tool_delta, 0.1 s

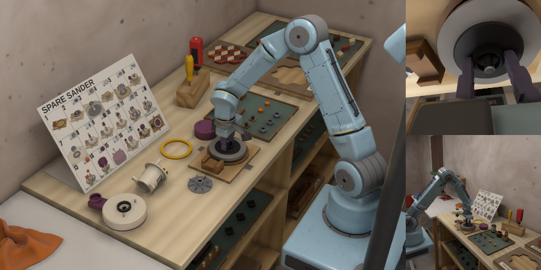R 62 1075 1392, 0 100 0, 54 0 84, 37. Base. Camera 1948, -1 60 80, 100 1 0

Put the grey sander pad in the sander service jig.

R499501504500500500491
